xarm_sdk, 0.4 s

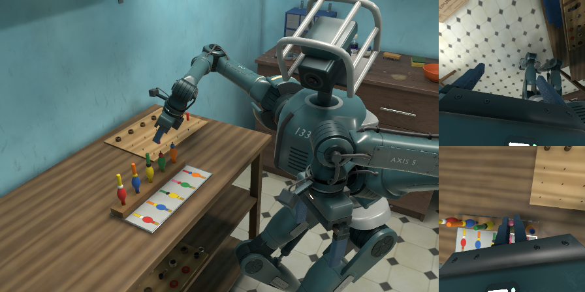R 447 -309 155, 42 -27 -86, -54 -84 0, 11. L 270 379 281, 0 0 -100, 0 -100 0, 110. Base. Camera 611 828 822, -27 -80 -53, -94 33 -2
right.set_servo_cartesian([446.5, -309.4, 154.9, 179.8, -30.2, -32.7])
right.set_gripper_position(83)
left.set_servo_cartesian([270.0, 379.1, 281.0, 180.0, 0.0, 0.1])
left.set_gripper_position(850)
base.move(0.0, 0.0, 0.0)

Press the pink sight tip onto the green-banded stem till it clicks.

right.set_servo_cartesian([436.6, -275.9, 151.1, 179.9, -29.8, -31.9])
right.set_gripper_position(0)
left.set_servo_cartesian([270.1, 378.8, 281.1, 180.0, -0.1, 0.1])
base.move(-0.2, -0.1, 0.0)
